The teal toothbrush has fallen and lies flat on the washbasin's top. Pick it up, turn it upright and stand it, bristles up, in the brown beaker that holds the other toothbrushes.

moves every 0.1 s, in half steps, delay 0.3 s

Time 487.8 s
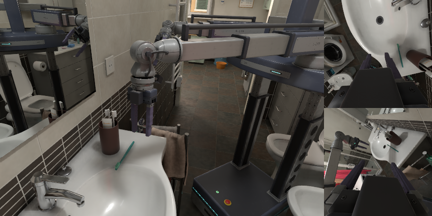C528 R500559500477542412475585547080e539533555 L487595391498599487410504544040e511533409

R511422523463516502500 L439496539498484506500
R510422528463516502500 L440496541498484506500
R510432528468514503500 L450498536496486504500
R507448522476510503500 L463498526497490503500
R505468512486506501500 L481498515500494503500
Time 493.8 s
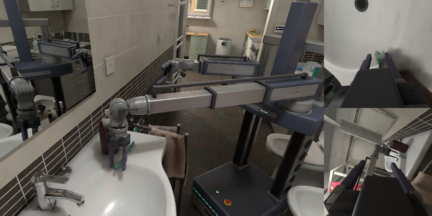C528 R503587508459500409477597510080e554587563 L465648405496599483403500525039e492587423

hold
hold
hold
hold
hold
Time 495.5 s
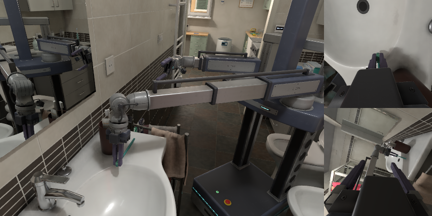C528 R503580508459500409477597510080e554582563 L465642405496598483403500525009e492582423

R501448499e501454499 L503440500e501454501
R501456501e500454500 L503448500e501454499
R501470501e501466501 L500464500e500466497
hold
hold
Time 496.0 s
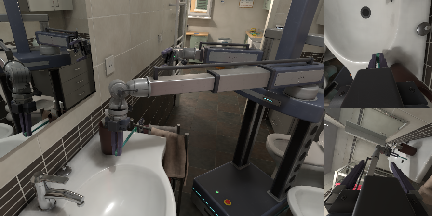C528 R503566508459499409477597510080e554566563 L465628405495598483403500525009e492566423

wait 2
L503496500
L501496499
L497498492500506506500
L488498484502512510500
L480496474505520515500
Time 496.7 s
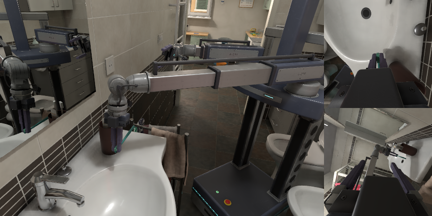C528 R503565508459500409477597510080e554565563 L465626405496599483403500525009e492565423

L471494469508526521500
L470492471507530525500
L472488475509530526500
L473484479509528526500
L474480485509528526500
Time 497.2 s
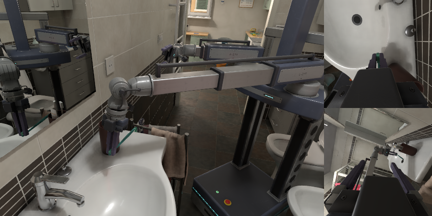C528 R503565508459500409477597510080e554565563 L460626399481598490409487540009e495565416

L475478489507528528500
L477474493507528528500
L478470494507526528500
L480466498507526528500
L482462503506526529500
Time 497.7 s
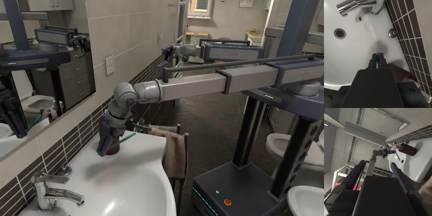C528 R503565508459500409477597510080e554565563 L452622395458591504428464559009e501565404

L483460504508526531500
L485456508508524531500
L486452509506524532500
L488450513506522532500
L490448515506522532500
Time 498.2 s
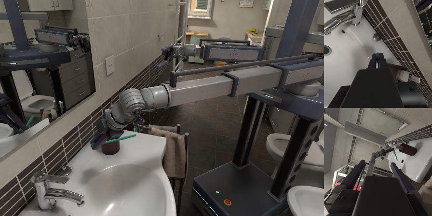C528 R503565508459500409477597510080e554565563 L447613395440577522455445570009e507565395

L492446515503522532500
L494442516502522534500
L496440520504520535500
L497438521504520535500
L500438521502520534500
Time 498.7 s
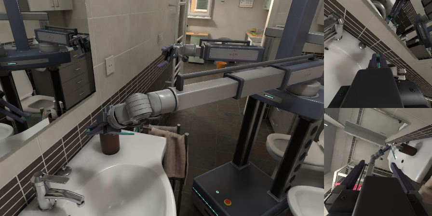C528 R503565508459500409477597510080e554565563 L444600399427557538487434574009e511565388

L503436521502520534500
L506436521501518535500
L507436522501516535500
L510436525499516537500
L512438526499516537500
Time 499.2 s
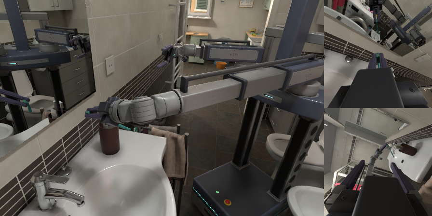C528 R503565508459500409477597510080e554565563 L444585404422533553521434572009e514565385

L514440526498516536500
L516442527497516537500
L517444529497516537500
L519446533495516536500
L521450534494516537500
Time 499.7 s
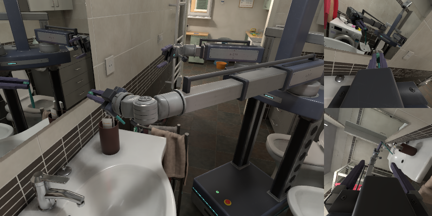C528 R503565508459500409477597510080e554565563 L447570411423509564550446568009e516565384

L522454538492516536500
L522462541491516535500
L524468545489516533500
L526474549488516532500
L526482552486518531500
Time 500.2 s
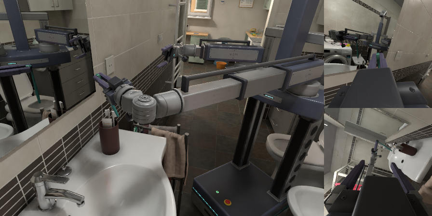C528 R503565508459500409477597510080e554565563 L452558419434489574573470561009e515565386

L521490545487516526500
L515496535490512518500
L510498519
hold
hold
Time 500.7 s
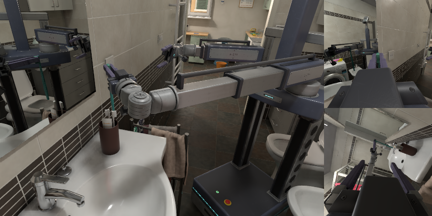C528 R503565508459500409477597510080e554565563 L457554431449482584585498552009e512565391

hold
R501500499 L501500499
R503506500e501510499 L501508499e499510499
R503518500e501522499 L503518500e499522499
R501530501e501534499 L501530501e497534500
R500540500e500540500 L501540501e499540499
R500550500e501546499 L500550500e499546499
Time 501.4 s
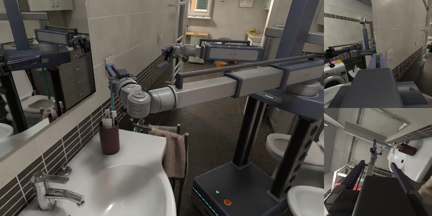C528 R503565508459500409477597510080e554565563 L458555433450483585586500551009e511565392

R501556499e501548499 L501556499e497548497
R503554500e503546500 L501554499e499546499
R503552500e503546500 L503552500e499546499
R501548501e503546500 L501548501e499546499
R500548500e501546499 L501546501e499546499
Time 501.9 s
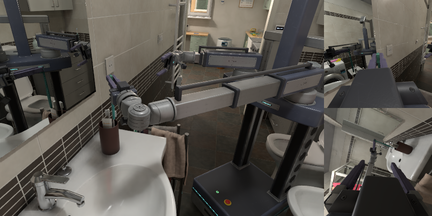C528 R503577508459501409477597511080e554576563 L458566433450484585586500551009e511576392

R503550500e501546499 L501550501e499546499
R503550500e503546500 L503548500e499546499
R503548500e501546499 L501548499e499546499
R500548500e500546500 L501548499e497546497
R500550500e500546500 L500550500e499546499
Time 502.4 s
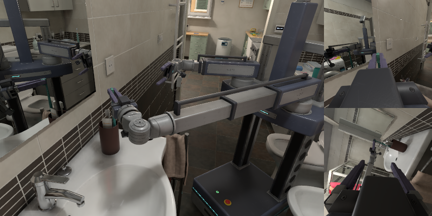C528 R503589508459502409478597512080e554588563 L458579433450484585586500551009e511588392

R500548500e500546500 L501548501e499546499
R503548500e503546500 L501548501e499546499
R503548500e503546500 L503548500e499546499
R503548500e503546500 L501548499e499546499
R500542500e500546500 L501542499e499546499
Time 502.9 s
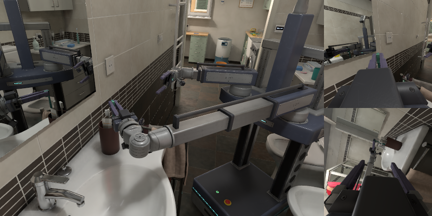C528 R503602508459502409478597512080e554601563 L458591433450484585586500551009e511601392

R500532500e500542500 L501532501e497542500
R501520501e501526499 L501518501e497526500
L501506501
hold
R501496499
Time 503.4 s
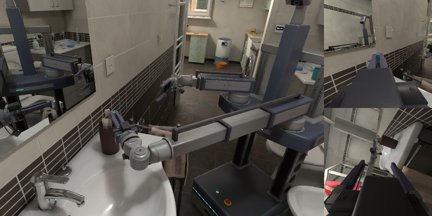C528 R503614508459500409477597510080e554614563 L458603433450483585586500551009e511614392

hold
hold
L501498499500500500510
L501498499500500500505
hold
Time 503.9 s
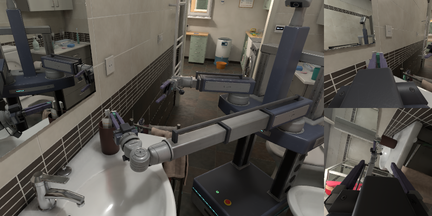C528 R503614508459500409477597510080e554614563 L458604433450483585586500551009e511614392

hold
hold
L507498493
L516498479
L527498457
L537496440501500501540
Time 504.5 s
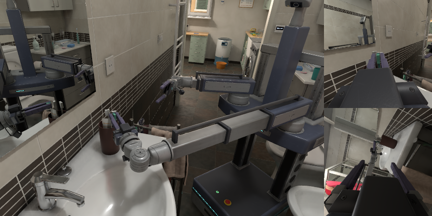C528 R503614508459500409477597510080e554614563 L458604433450483585586500551014e511614392

L544496429500500503540
L546498426499502501540
L541498432500502500540
L532498446500500500540
L522498466500500500540
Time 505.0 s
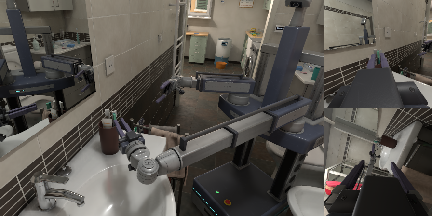C528 R503614508459500409477597510080e554614563 L466603419450482585586500551014e517614382

L511498488500500500540
L503498500500500500539
R501498501
hold
hold
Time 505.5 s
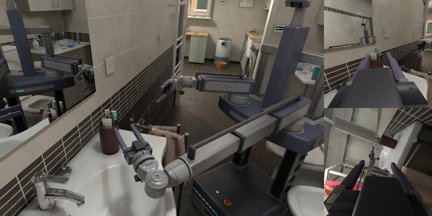C528 R503614508459500409477597510080e554614563 L472604409451483585586500550054e523614371

hold
hold
L501498499
hold
hold
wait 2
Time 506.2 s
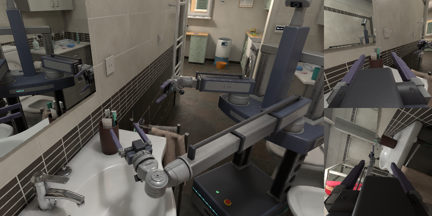C528 R503614508459500409477597510080e554614563 L472604409451483585586500550080e523614371

hold
hold
hold
hold
hold
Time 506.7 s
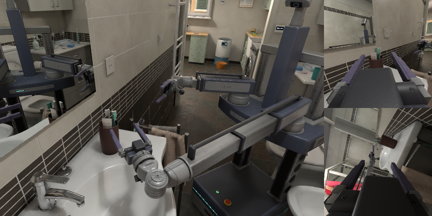C528 R503614508459500409477597510080e554614563 L472604409451483585586500550080e523614371

hold
hold
hold
hold
hold
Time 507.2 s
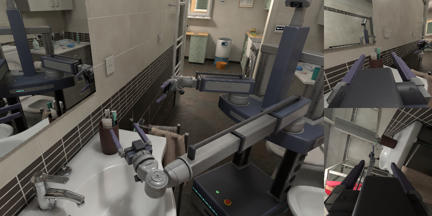C528 R503614508459500409477597510080e554614563 L472604409451483585586500550080e523614371

done
